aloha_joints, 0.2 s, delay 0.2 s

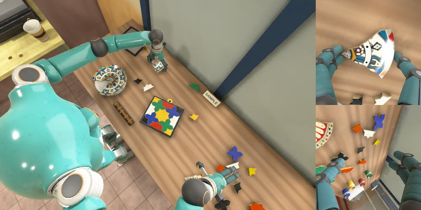R joints 105 118 -88 124 64 -63 42, 477 -517 996, 54 -36 -76, 83 10 55, 96, tips 0 -59 145, 12 58 146, -12 51 146. L joints 87 35 -43 59 -117 98 -39, 635 166 836, 1 0 -100, 29 -96 1, 106, tips 0 62 146, 12 -61 147, -12 -61 146. Torso joints 424. Base. Camera 332 -300 1636, 17 28 -94, 82 -57 -3
[1.516, 0.610, -0.758, 1.023, -2.044, 1.716, -0.682, 0.84, 0.000, 0.062, 0.146, 0.012, -0.061, 0.147, -0.012, -0.061, 0.146, 1.827, 2.052, -1.531, 2.163, 1.110, -1.104, 0.736, 0.76, 0.000, -0.059, 0.145, 0.012, 0.058, 0.146, -0.012, 0.051, 0.146, 0.424, 0.000, 0.000, 0.000]

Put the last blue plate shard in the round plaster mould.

[1.513, 0.609, -0.755, 1.016, -2.040, 1.710, -0.687, 0.58, 0.000, 0.050, 0.146, 0.012, -0.049, 0.147, -0.012, -0.048, 0.147, 1.828, 2.051, -1.530, 2.161, 1.112, -1.105, 0.735, 0.76, 0.000, -0.059, 0.145, 0.012, 0.058, 0.146, -0.012, 0.051, 0.146, 0.424, 0.000, 0.000, 0.000]
